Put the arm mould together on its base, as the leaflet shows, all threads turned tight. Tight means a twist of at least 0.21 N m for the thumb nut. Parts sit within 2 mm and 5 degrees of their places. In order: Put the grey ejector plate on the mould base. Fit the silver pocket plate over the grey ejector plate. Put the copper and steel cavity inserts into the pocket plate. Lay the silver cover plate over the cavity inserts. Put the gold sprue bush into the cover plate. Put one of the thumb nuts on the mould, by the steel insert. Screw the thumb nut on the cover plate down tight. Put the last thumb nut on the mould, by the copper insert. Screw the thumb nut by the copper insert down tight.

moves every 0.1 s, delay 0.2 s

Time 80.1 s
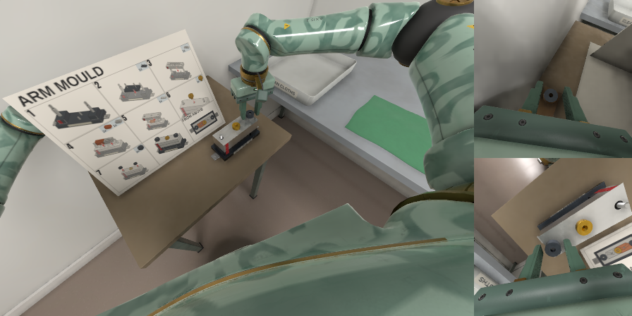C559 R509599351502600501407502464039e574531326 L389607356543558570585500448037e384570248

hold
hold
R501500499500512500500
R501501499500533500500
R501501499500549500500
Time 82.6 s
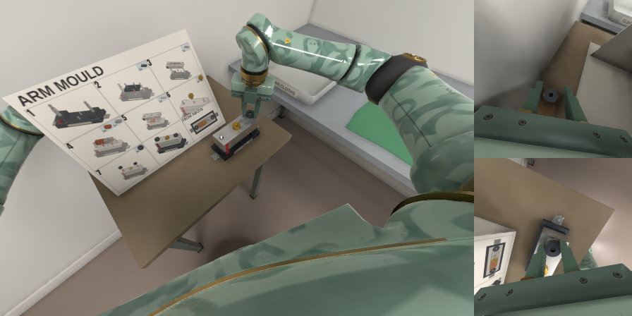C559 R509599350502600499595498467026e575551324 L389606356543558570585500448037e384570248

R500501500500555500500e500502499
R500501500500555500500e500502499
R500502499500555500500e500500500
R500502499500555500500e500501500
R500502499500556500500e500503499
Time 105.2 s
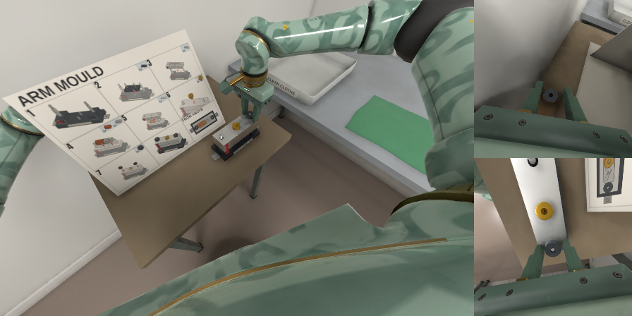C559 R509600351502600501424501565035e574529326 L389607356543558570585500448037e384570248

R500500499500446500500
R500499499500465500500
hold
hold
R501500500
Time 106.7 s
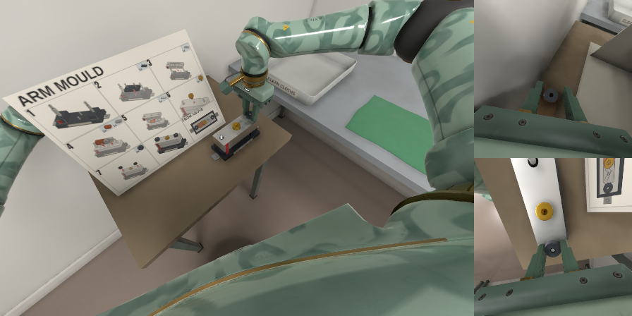C559 R509600350502600501439500580026e574530326 L389607356543558570585500448037e384570248

R500499499500556500500
R500499499500557500500
R500499499500557500500
R500499499500557500500
R500499500500556501500
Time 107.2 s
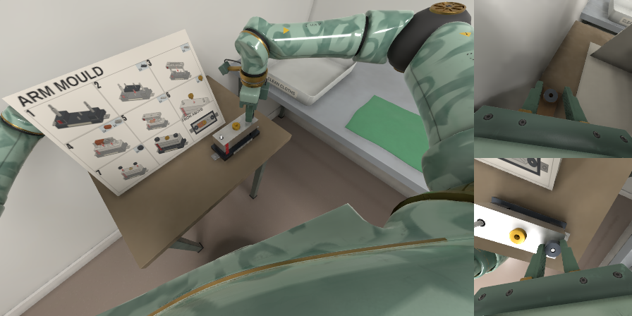C559 R509600350502600500536499593026e574534326 L389607356543558570585500448037e384570248

R500499500500557501500
R500499500500557500500
R500499500500556500500
R500499500500556500500
R500499500500557500500
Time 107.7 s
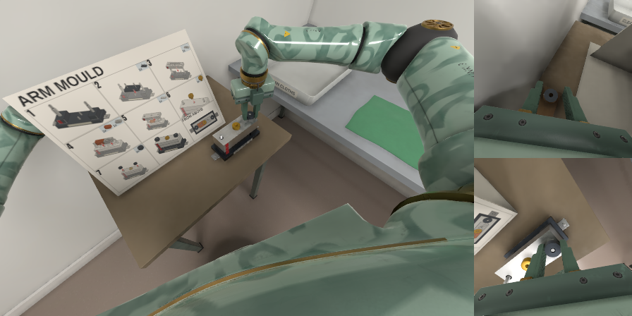C559 R509600350502600500599498517026e575539326 L389607356543558570585500448037e384570248

R500499500500558500500
R500499501500557500500
R500499501500556500500
R500499500500549500500
R499499500500540500500
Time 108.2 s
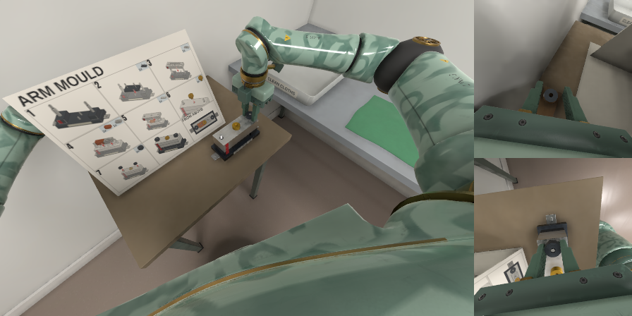C559 R509601350502600499567498425026e575545325 L389607356543558570585500448037e384570248

R499499500500538500500
R499499500500538500490
R499500501500537500500
R499500501501536500500
R500500501501524500500
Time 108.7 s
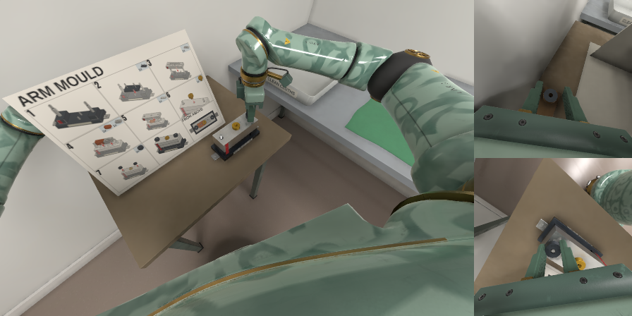C559 R509601350502600499497499400025e575550324 L389607356543558570585500448037e384570248

hold
R500500501500503500500
hold
R500500501500503500500
R500500501500510500500
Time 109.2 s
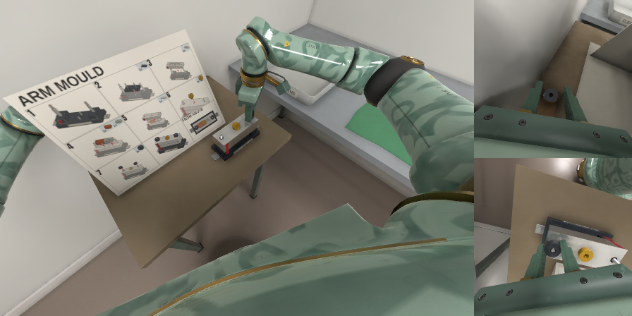C559 R509601350502600500465500406027e574552324 L389607356543558570585500448037e384570248

R501500501500519500500
R501500500501524500500
R501500500501523500500
R500500501500515500500
hold
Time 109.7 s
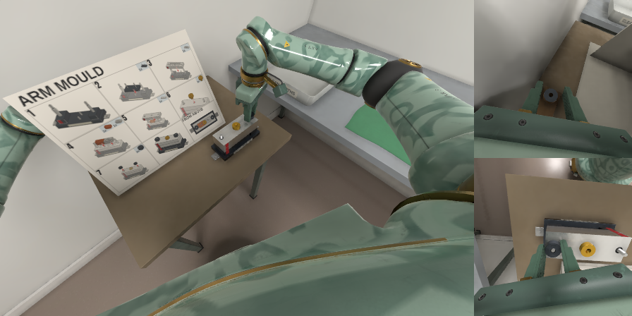C559 R509601350502600499445500416027e574553324 L389607356543558570585500448037e384570248

hold
R500500501501499500511 L500505500
R500499501501498500513 L501511500
R500497501500493500500 L501514500
R500495499500487500500 L501512500
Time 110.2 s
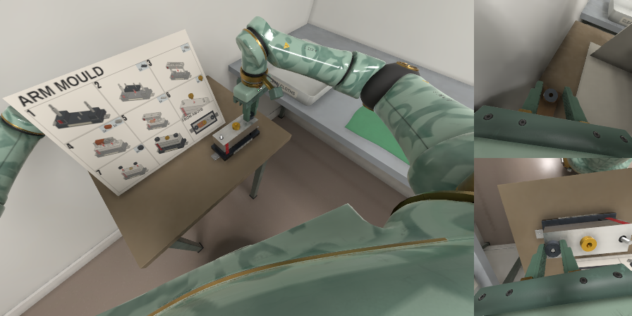C559 R509601350502600499434501425027e574554324 L389607356543558570585500448037e384571248

R500493499500480500500 L500506500
R500492499500473500500 L500501499500499500463
R500492499500465500500 L500499499
R500492499500460500500 L500500499500500500500
R500493499500457500500
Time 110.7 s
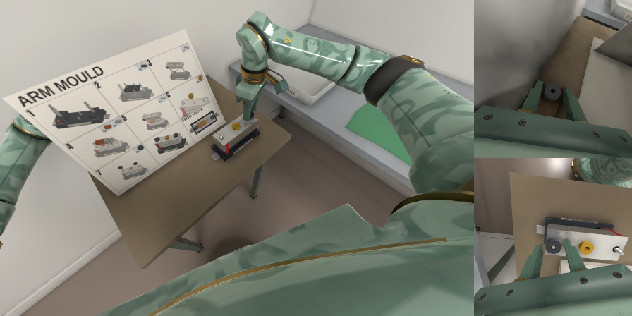C559 R509598350502600500457500410039e574551324 L389612356542558570586500448029e386572249

R500493499500456500500 L499498499
R500493499500457500500 L497493495
R501493499500457500500 L495486489
R501493499500456500500 L491482480
R501493498500456500500 L487481472499501500500
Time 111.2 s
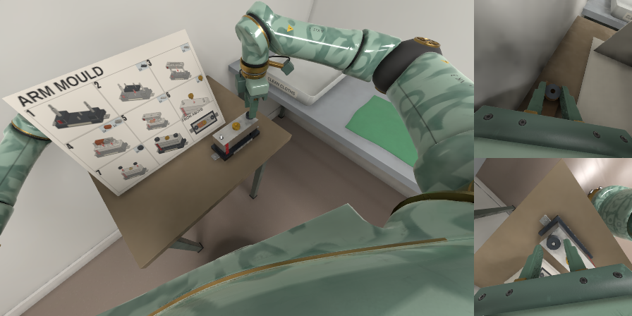C559 R508595350502600499530499405039e575544325 L389611355542558570586500448027e385572248

R501493497500457500500 L484479464498501500500
R502493497500457500500 L483474459497501500500
R503494497500456500500 L483471454497502500500
R503494497500456500500 L484469452496503500500
R502494496500457500500 L487469451495504500500
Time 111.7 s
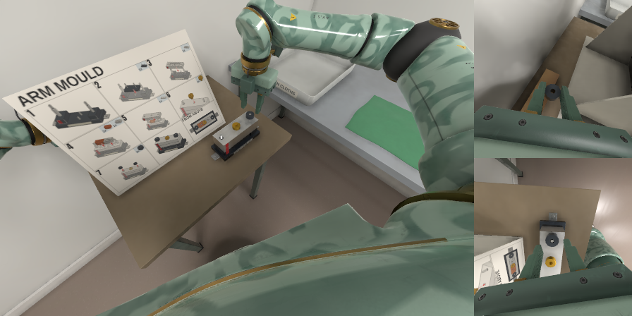C559 R509591350502600499589498454039e576538326 L382601340542560568585499448027e374568232

R502494496500457501500 L491467451495505501500
R503495496500456501500 L496465451495506501500
R504495496500456500500 L501463451494508500500
R504495496500457500500 L508463453493511500500
R504496496500457500500 L515462455493515500500
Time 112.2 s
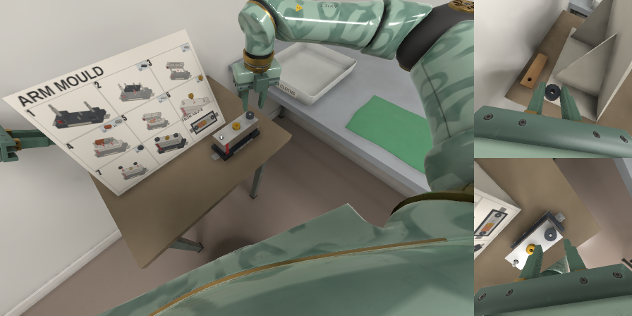C559 R510589348501600499595499531039e578532325 L376584315545566561582497443027e365556212

R504496496500456500500 L527463460493519500500
R504496495500456500500 L536464464493521500500
R504496496500456500500 L545468472493523500500
R504497496500457500500 L551473480494524499500
R503498497500456500500 L557479489495524498500
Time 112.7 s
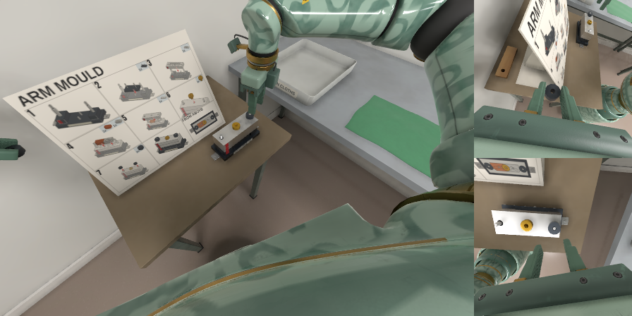C559 R512586346502600500545499589039e579527324 L386566294557572538564489424027e363544203

R502499498500457500500 L559484496497522498500
R501499498500457500500 L559489503498518498500
R501498498500457500500 L559494508500514497500
R501498498500456500500 L558499512501510497500
R502499498500456500500 L558503515502507497500
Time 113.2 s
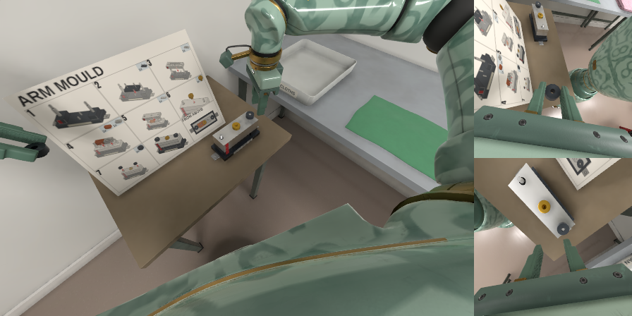C559 R513586345502600500469500595039e581524323 L414556289568573508531482407027e364546220

R502499498500456500500 L555508519503503497500
R502499498500456500500 L554512522505500496500
R501499497500457500500 L552515525506497496500e523526530
R501499498500456500500 L551518527506494496500
R502500498500457500500 L547522529506491496500
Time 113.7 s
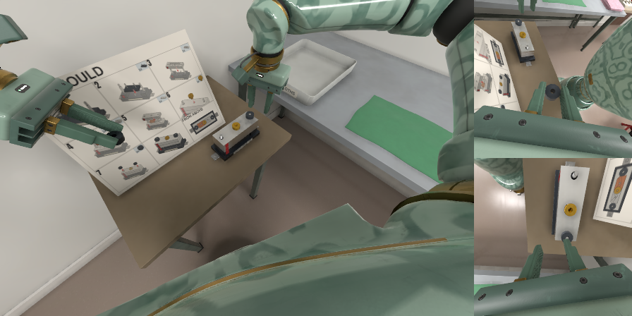C559 R514585344501600501411501545039e581521323 L443559298571570503520484403027e372554240

R502499497500457500500 L545525530506489496500
R504498494500462500500 L542529531507487497500
R507498491500469500500 L539531531507486497500
R506498493500477500500 L534533530507486497500
R503499497500483500500 L530534529506486497500
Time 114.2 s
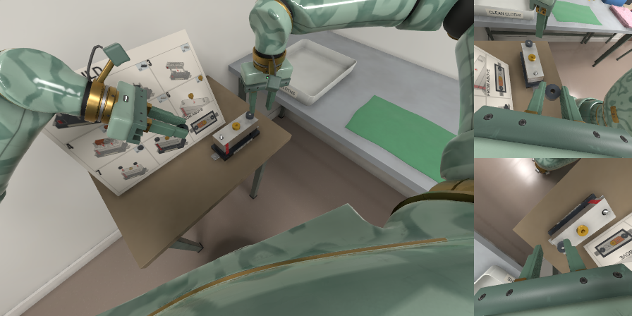C559 R515585342501600501404501472039e582518322 L467572313573565521534492406027e385568252

R500500499500491500500 L523531525505488498500
L516525519504491499500e521522499
R500499499 L510519514503494499500
R500499499500500500500 L507515510502495499500
L504509506
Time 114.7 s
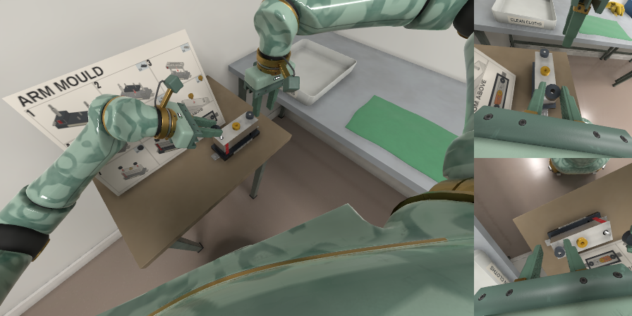C559 R516585341500600501415501448039e584518321 L481588326569560541552499415027e398581254

hold
hold
hold
L499504499
L499509499
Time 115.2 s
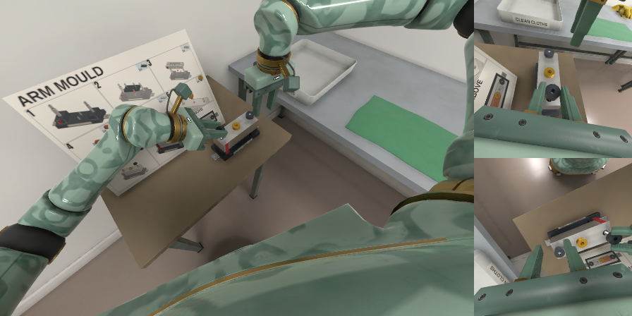C559 R516585341500600501415501448039e584518321 L483592329568558545556500417027e401584254

L500511499
L500509500
L500505500
hold
hold
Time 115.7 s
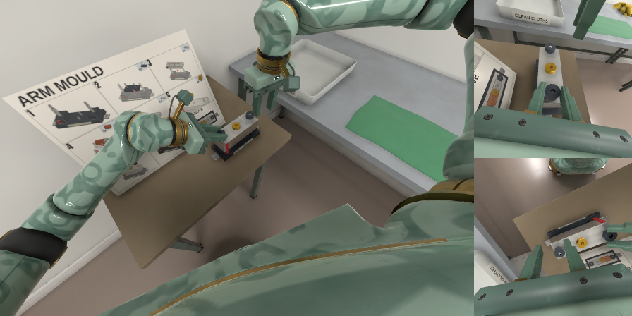C559 R516585341500600501415501448039e584518321 L483597329568558545556500417027e402585252

L500500500500500500510
hold
hold
hold
L500496499
L500489499
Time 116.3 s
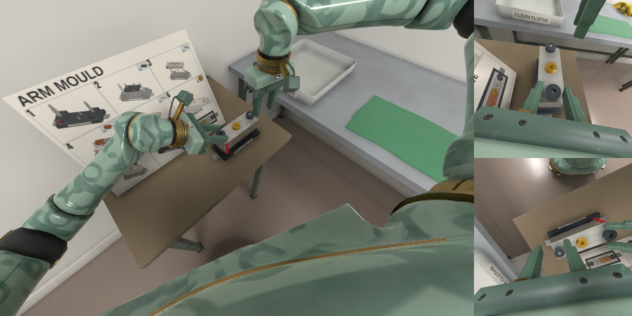C559 R516585341500600501415501448039e584518321 L483597329568558545556500417037e402586252

L498485497
L494486492
R496500498 L488490486500501501500
R488502495 L483494481
R478503491 L477496475500502500504
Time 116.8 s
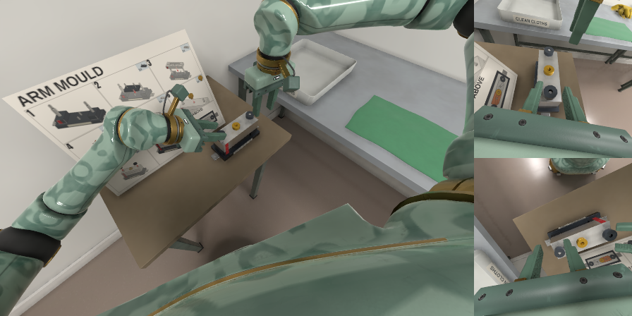C559 R516585341500600501415501448039e584518321 L481592327567558545556500417037e400584252

R470503488 L472499469499503500500
R465502486 L469501465499503501506
R464502486500500500500 L468502464499503501500
R466503487 L471503466499502501500
R469504488 L474503470499502501500
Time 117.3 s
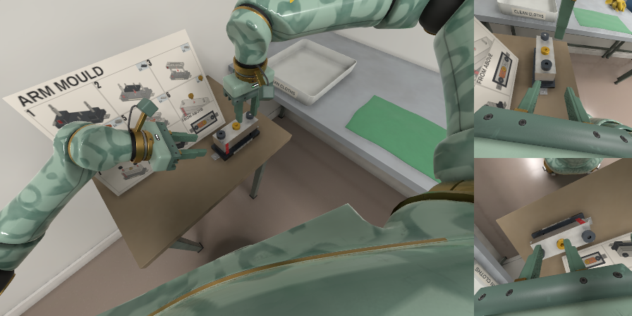C559 R502586336501600501415501448039e573518325 L468591312568560542553500415045e387582240

R474506490 L480503476500502501500
R480508492 L486503483
R484510494 L492502490500501500500
R489511495 L497501496499501500500
R493511497
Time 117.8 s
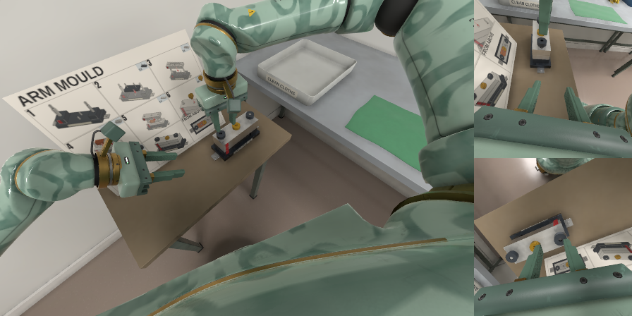C559 R488590331501600501415502448039e559520328 L457592300568561541550501414045e377577223

R497511498
R499510499
R500510499
R500510500
R500509500
